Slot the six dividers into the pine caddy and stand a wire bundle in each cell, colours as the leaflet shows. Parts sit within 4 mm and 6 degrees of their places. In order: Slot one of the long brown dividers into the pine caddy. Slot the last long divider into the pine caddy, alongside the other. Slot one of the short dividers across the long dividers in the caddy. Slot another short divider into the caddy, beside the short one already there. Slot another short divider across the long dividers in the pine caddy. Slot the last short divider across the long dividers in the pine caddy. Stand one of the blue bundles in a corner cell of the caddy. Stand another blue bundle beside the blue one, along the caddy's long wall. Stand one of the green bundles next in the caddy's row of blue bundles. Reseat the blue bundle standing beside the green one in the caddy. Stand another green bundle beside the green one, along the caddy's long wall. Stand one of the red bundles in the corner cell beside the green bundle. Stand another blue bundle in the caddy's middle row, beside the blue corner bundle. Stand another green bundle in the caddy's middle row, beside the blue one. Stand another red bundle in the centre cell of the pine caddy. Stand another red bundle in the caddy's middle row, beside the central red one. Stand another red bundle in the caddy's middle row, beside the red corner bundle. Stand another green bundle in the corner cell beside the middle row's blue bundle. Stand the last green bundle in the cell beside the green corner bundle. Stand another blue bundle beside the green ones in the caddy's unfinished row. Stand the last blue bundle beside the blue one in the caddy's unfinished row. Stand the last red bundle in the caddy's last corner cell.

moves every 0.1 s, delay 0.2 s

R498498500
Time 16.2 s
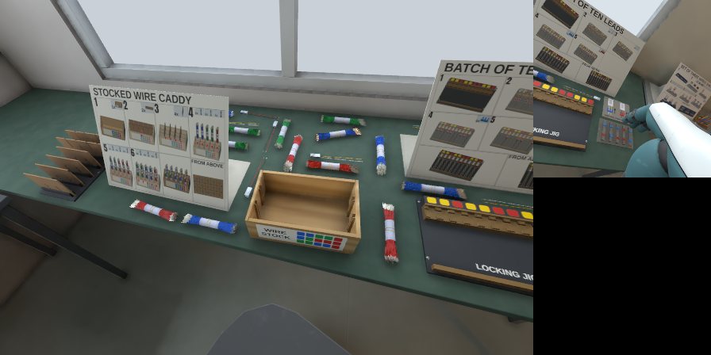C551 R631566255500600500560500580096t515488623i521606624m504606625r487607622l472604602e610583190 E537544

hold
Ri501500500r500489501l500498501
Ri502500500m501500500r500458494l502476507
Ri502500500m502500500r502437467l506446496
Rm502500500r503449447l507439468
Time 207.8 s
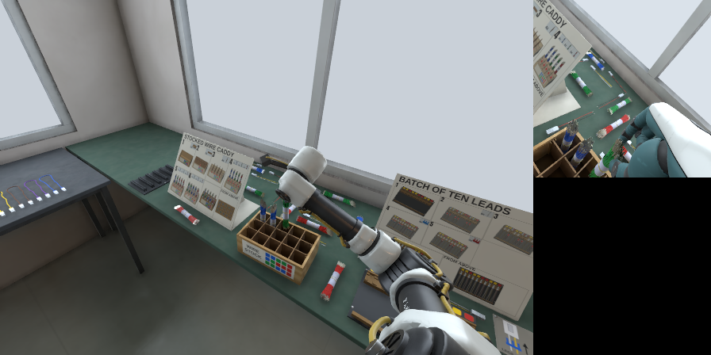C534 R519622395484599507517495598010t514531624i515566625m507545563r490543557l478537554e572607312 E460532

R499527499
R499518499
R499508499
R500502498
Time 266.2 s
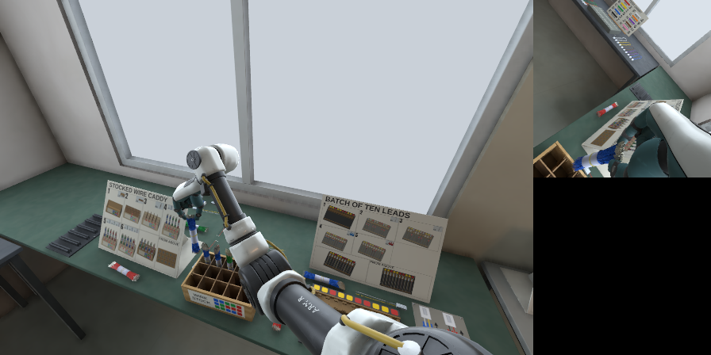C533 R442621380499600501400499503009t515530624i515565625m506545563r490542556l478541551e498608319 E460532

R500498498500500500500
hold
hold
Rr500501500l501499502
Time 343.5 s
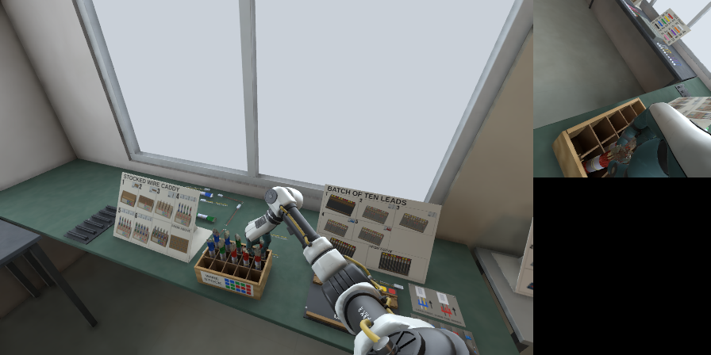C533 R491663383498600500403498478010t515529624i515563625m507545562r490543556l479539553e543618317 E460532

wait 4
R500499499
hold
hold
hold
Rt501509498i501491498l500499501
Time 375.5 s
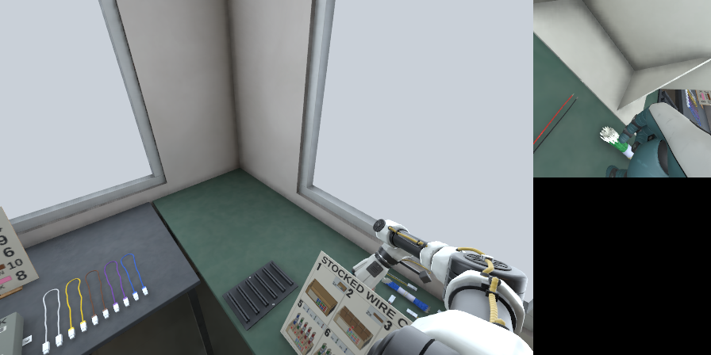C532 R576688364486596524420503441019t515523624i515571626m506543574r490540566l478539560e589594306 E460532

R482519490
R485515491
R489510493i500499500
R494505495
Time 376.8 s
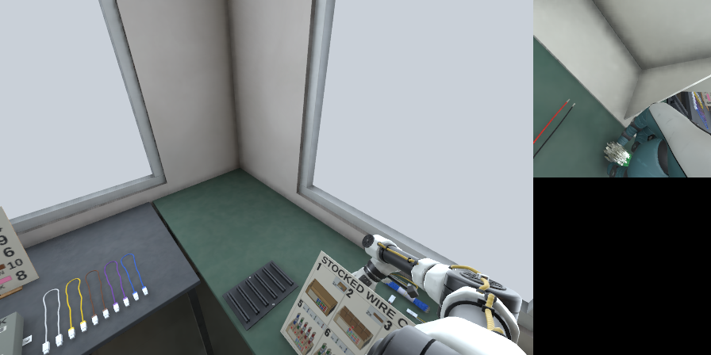C532 R570697360486596524420503440012t515527625i515565626m506543574r490540566l478539560e587601302 E460532

Rt501504499m500500498r500500498l501501498
Rt501506499i501495499m500500497r500500497
Rm500500497l501501498
hold
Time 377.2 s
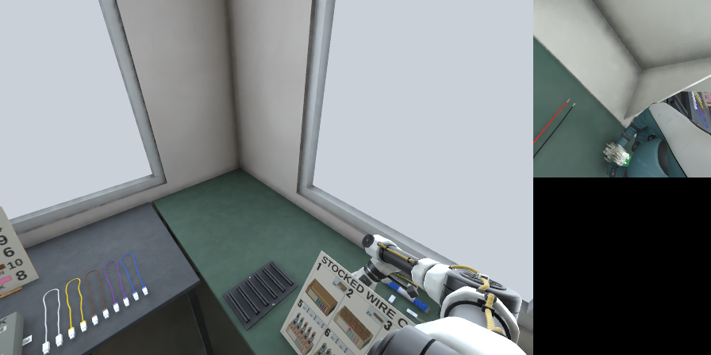C532 R570697360486596524420503440012t515527624i515563625m506543573r490540564l479540558e587601302 E460532

Rt500505499m500500498r500501498l500500498
hold
R498495501498499499500
R496490504496499497500
R492480508494499496500
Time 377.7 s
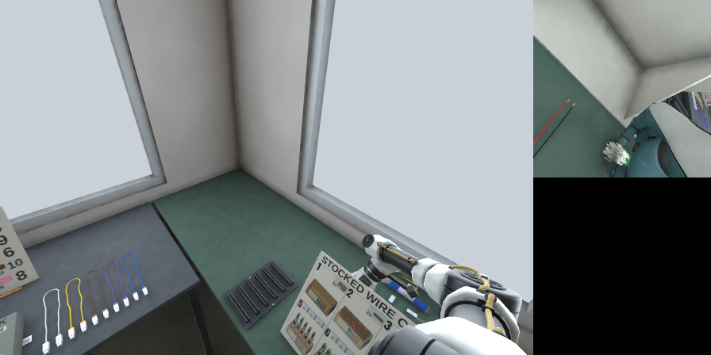C532 R569696360487597522420503440012t515527625i516564626m506544570r490541562l479540556e587601302 E460532

R488469512493499495500
R484459517493499495500
R482454519493499495500
R481452520493499495500
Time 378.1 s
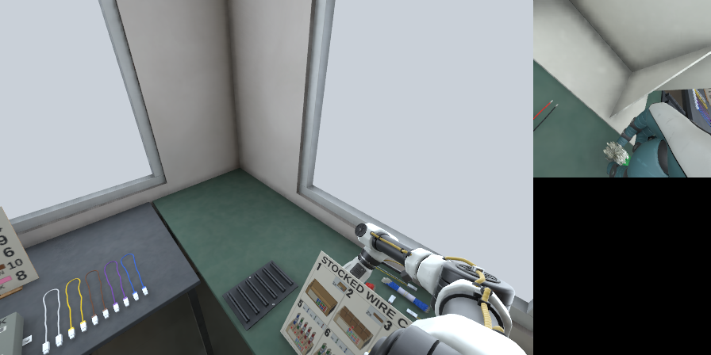C532 R565684365493599513421502438011t515527625i516564626m506544570r490541562l479540556e586598306 E460532

R480452521493498496500
R481457519494498497500
R483462517495499498500
R486469513496499498500
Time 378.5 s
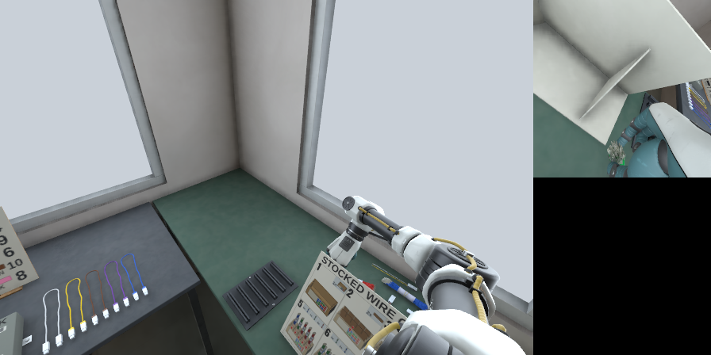C533 R558666374498600503423501436011t515527624i516563626m506544570r490541562l479540556e580596313 E460532

R489474510497499498500
R493483506
R496491502
hold
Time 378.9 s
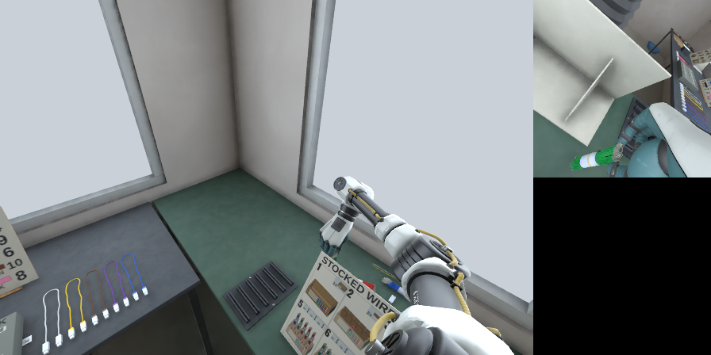C533 R554658378500600500423500436011t515527624i516563626m506544570r490541562l479540556e574597318 E460532

hold
hold
hold
hold
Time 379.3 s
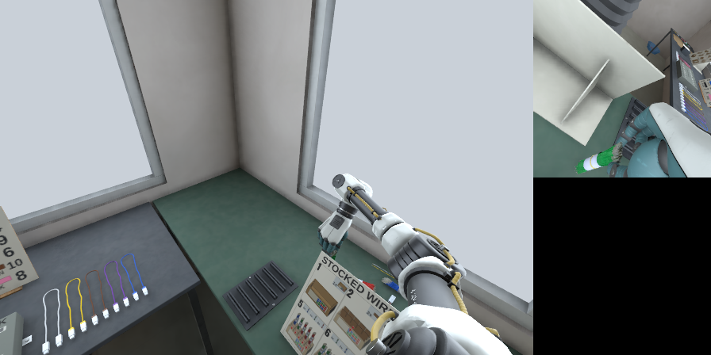C533 R554657378500600500423500436011t515527624i516563626m506544570r490541562l479540556e574597318 E460532

R500498498
hold
hold
hold
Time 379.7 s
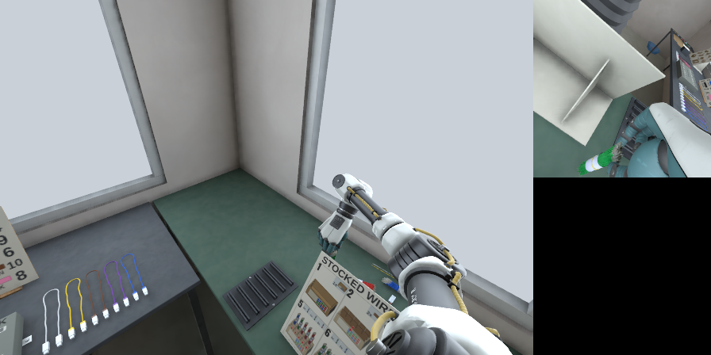C533 R554658378500600500423500436011t515527624i516563626m506544570r490541562l479540556e574597318 E460532

R492494500500503498500t502510498i501492498
R484489502499506495500t502516496i502486496m500500498r500500498l500501499
R474483504499509493500t502519494i502482494m500500497r500500497l500501498
R467479506500512492500
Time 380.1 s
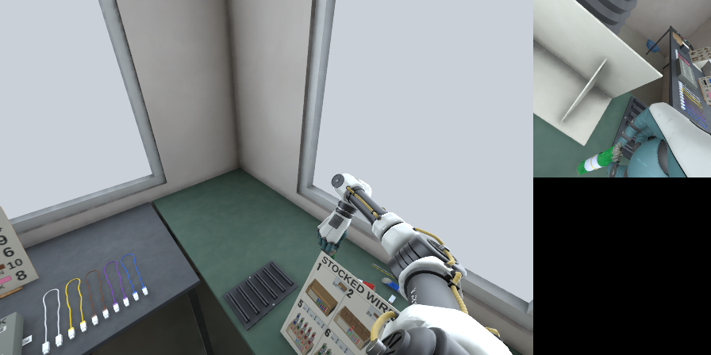C533 R552656379503600499421502439010t515528624i516563626m506544569r490541561l479540555e573597319 E460532

R463475507501516491500i503482494m500500497r500501497l500501498
R462473507501518492500m500500497l500501498
R463474506502518493500l500501498
R464475505503518494500m500501498r499501498
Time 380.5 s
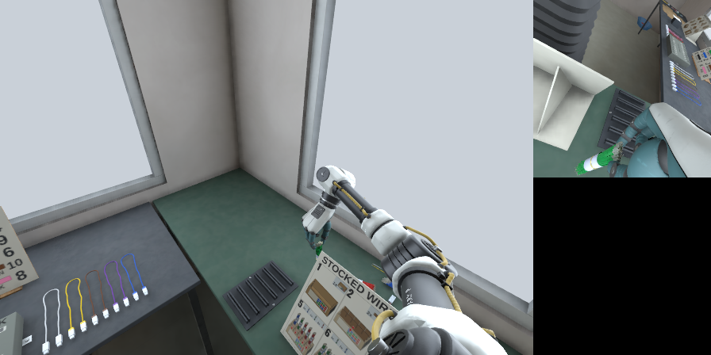C533 R538647382515599497411512456010t515529624i515563626m506544565r490542558l478541553e570599320 E460532

R466475504503519495500
R467474503503520497500
R470475502503520498500
R471475501504519498500
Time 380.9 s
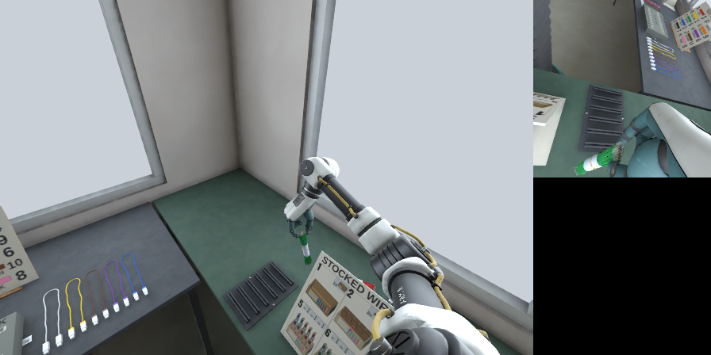C533 R525637384521598496404520482010t515529624i516563626m506545564r490543556l478542551e566601321 E460532

R473476501504519499500
R475476500504519500500
R477477499504520501500
R479477498504520501500
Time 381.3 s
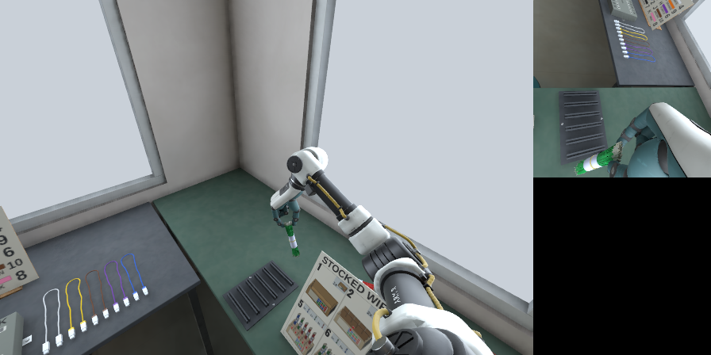C533 R512627385521598495403522513010t516529624i516563626m506545563r490543556l478542551e563602322 E460532

R480478498504519502500
R481478497504519503500
R482478497504519504500
R483478497504519504500
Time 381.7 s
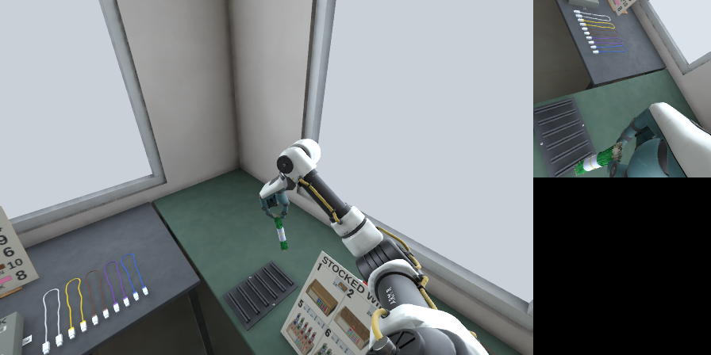C533 R505618385517598496410517540010t516529624i516563626m506545563r490543556l478542551e560604322 E460532

R483479496504518506500
R484480495504517507500
R487481496503516506500
R489483497502514506500
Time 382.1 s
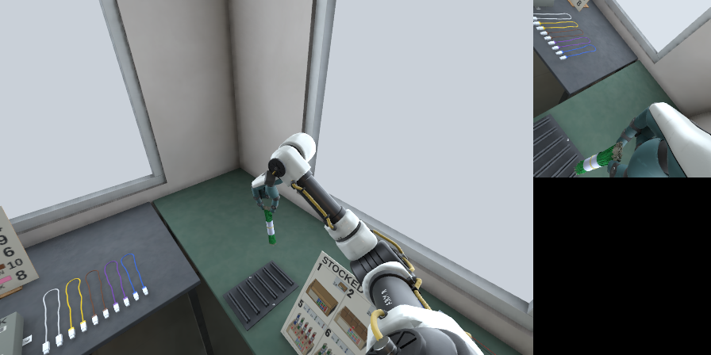C533 R498611384509600497421508560010t516529624i516563626m506545563r490543556l478542551e558606322 E460532

R491486497502511505500
R493490497502507504500
R496494498501504503500
R498497498
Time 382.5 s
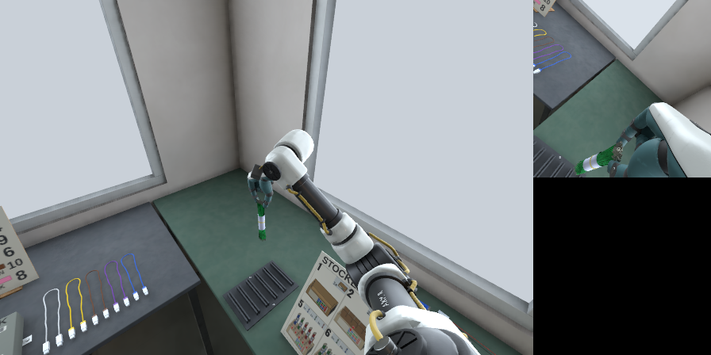C533 R494606383500600500431500573010t516529624i516563626m506545563r490543556l478542551e555607322 E460532

R499498498500500500500
hold
R499498499
B499501499
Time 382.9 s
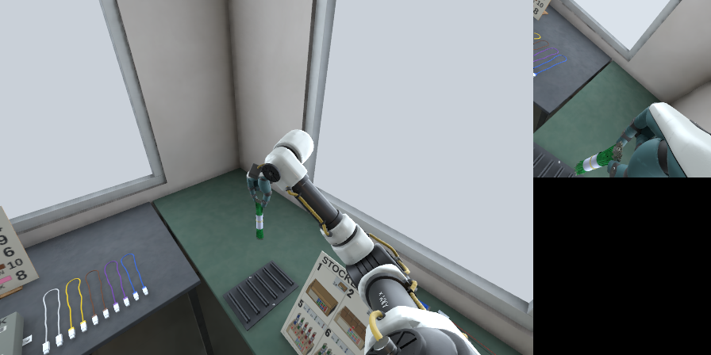C533 R494606383500600500432500573010t515529624i516563626m506545563r490543556l478542551e555607322 E460532

B495506495
B489513489
B482519482
B476525476
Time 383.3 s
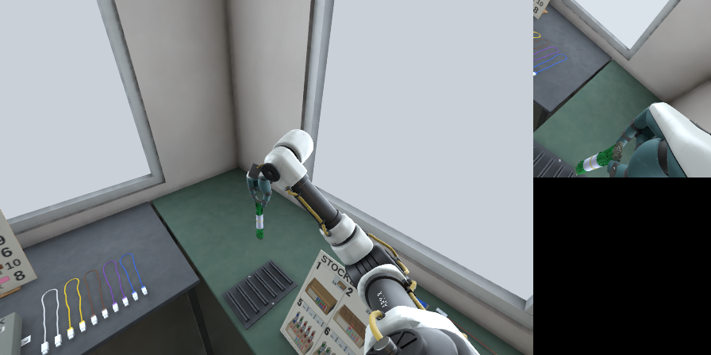C533 R494607382500600499432501573010t515529624i516563626m506545563r490543556l478542551e555607320 E460532

B471531472
B467536468
B465539464
B463542462
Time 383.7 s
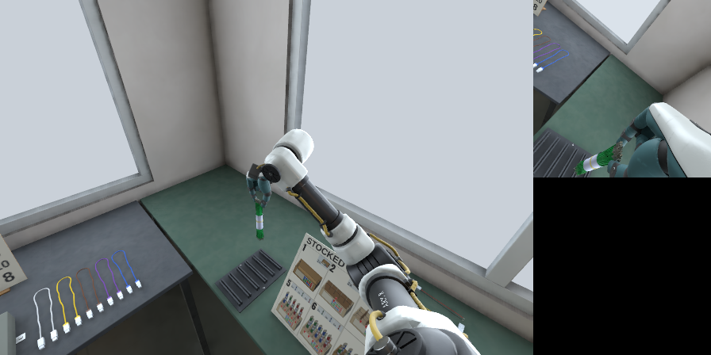C533 R494606382500600500432500573010t515529624i516563626m506545563r490543556l478542551e555607321 E460532

B460545459
B460544459
B461544460
B463542463
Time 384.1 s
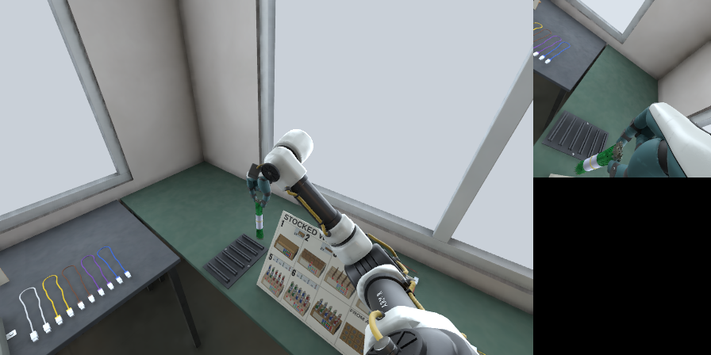C532 R494606383500600500432500573010t515529624i516563626m506545563r490543556l478542551e554608326 E460532

B465539465
B469534468
B473530472
B477525476
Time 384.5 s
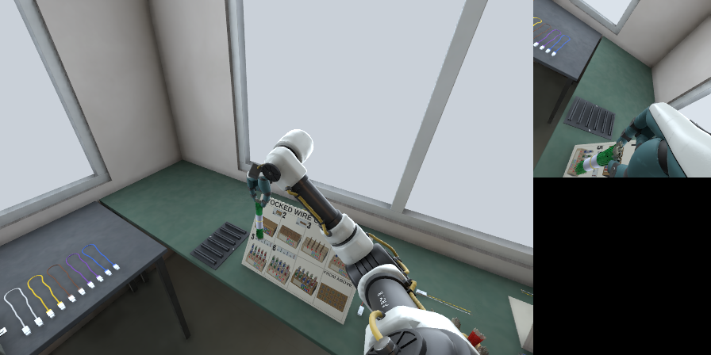C532 R494605384500600500432500573010t516529624i516563626m506545563r490543556l478542551e556607324 E460532

B483519482
B488513489
B494505495
B494499493
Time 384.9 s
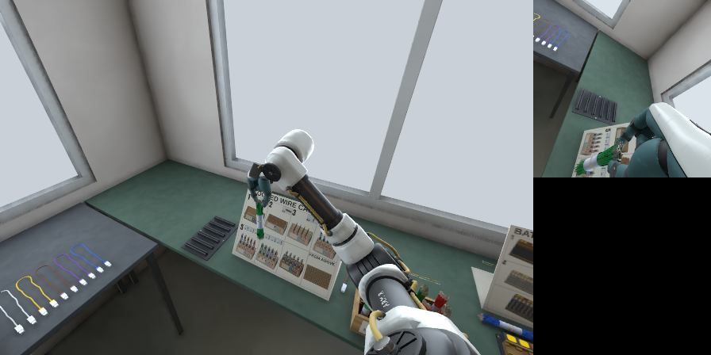C532 R494606384500600500432500573010t516529624i516563626m506545563r490543556l478542551e556607324 E460532

B487496483
B476493470
B466490457
B458489448
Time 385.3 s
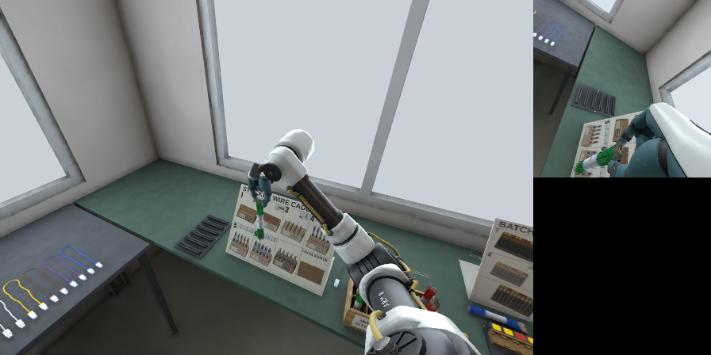C533 R495607383500600499432501573010t515529624i516563626m506545563r490543556l478542551e559607320 E460532

B452488441
B450488439
B450488439
B455489444
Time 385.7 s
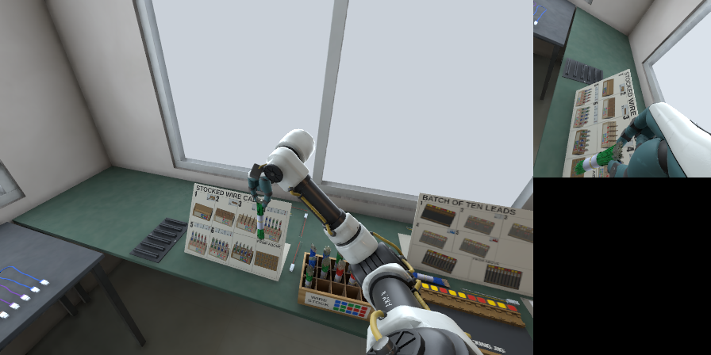C533 R494606383500600500432500573010t515529624i516563626m506545563r490543556l478542551e556607322 E460532

B462490451
B470492462
B480494475
B491497489
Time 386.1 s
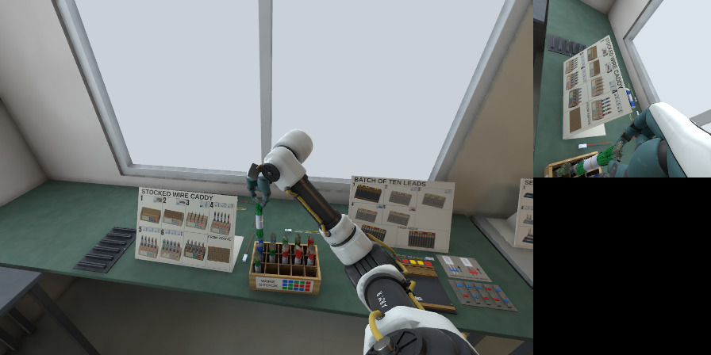C532 R493606383499600500432500573010t515529624i516563626m506545563r490543556l478542551e553608323 E460532

hold
hold
Rt502517495m500500499l501499501 B500500500
hold
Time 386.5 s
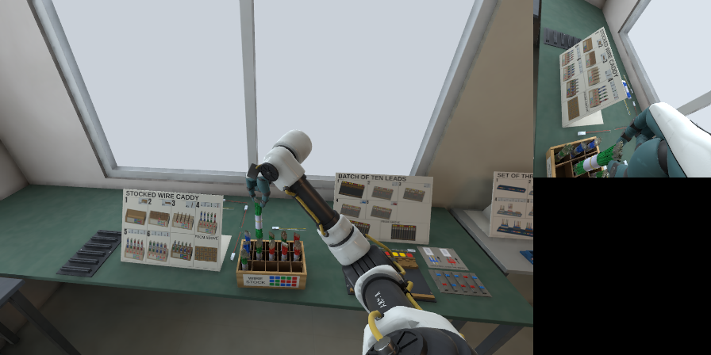C533 R493606383500600499432500573010t515529624i516563626m506545563r490543556l478542551e554608322 E460532

hold
Rl501499501
R499498498
Rl501499501
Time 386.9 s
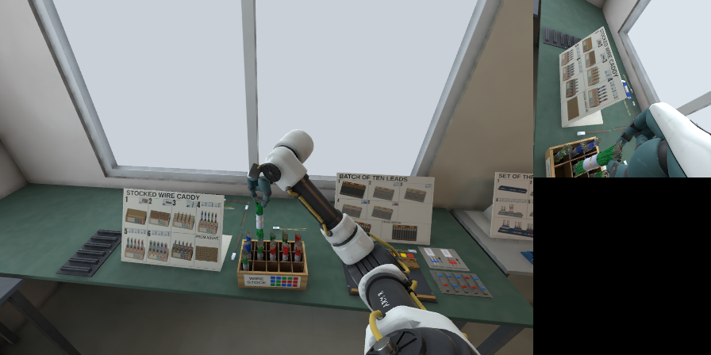C532 R494606383500600500432500573010t516529624i516563626m506545563r490543556l478541552e555607322 E460532

hold
hold
hold
hold
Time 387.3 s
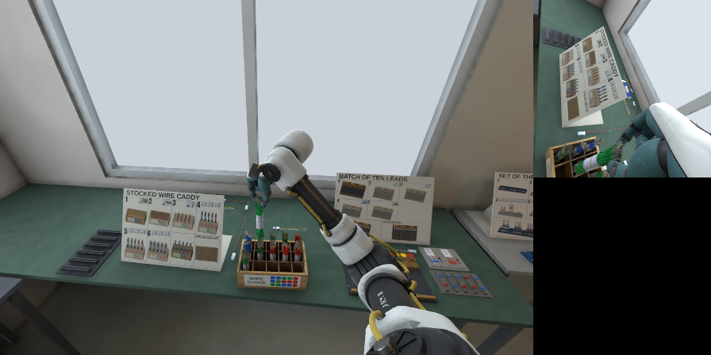C533 R494606383500600500432500573010t516529624i516563626m506545563r490543556l479540553e556607322 E460532

hold
hold
R500498499
hold
hold
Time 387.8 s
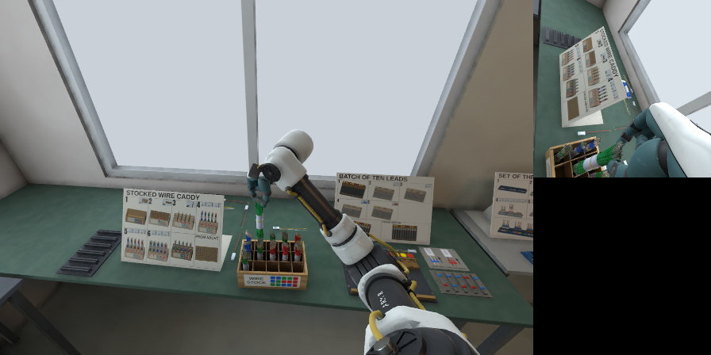C533 R494606383500600500432500573010t516529624i516563626m506545563r490543556l479540553e556607322 E460532

hold
R499508498501500500500
R498520498
R497533498502500500500
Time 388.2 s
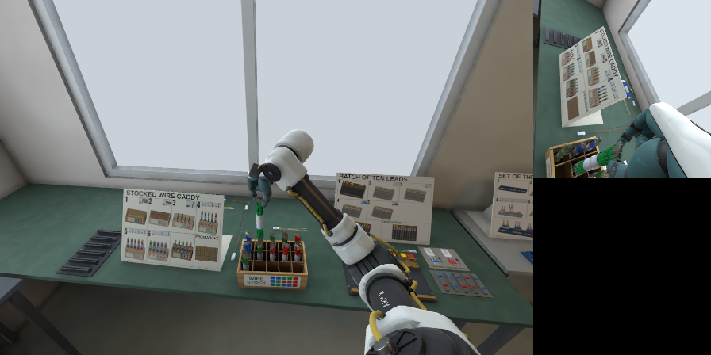C533 R494607383500600500432500573010t516529624i516563626m506545563r490543556l479540553e557608322 E460532

R496541498503500499500
R496547498504500499500
R496551498
R498554498502500500500
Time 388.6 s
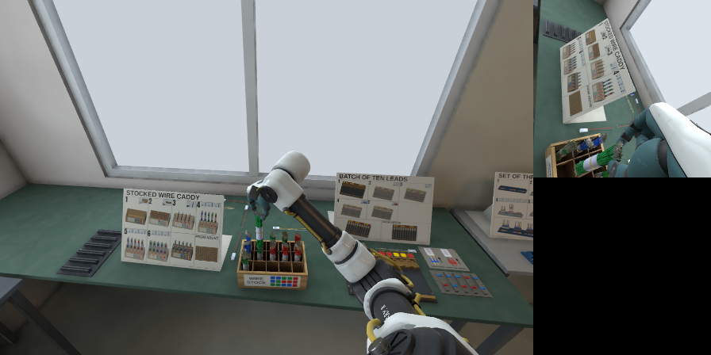C533 R493623383501600503432498573010t516529624i516563626m506545563r490543556l479540553e557616314 E460532

R499553499
R499552499
R499547499
R499541499
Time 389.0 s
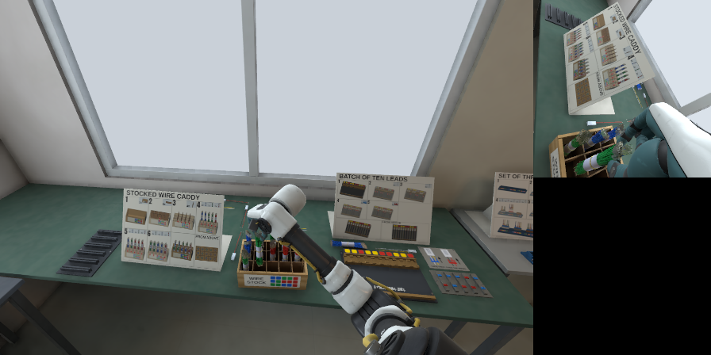C532 R493649383501600505432497573010t516529624i516563626m506545563r490543556l479540553e555625304 E460532

R500533499
R499524498
R500516498
R499507499
